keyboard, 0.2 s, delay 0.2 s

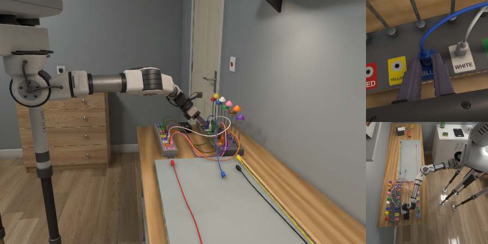R 119 392 1347, 70 71 13, 19 0 -98, 16. Base. Camera 442, 1 28 96, 100 -3 0

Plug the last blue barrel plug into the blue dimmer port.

> a1 r7 s1 z8
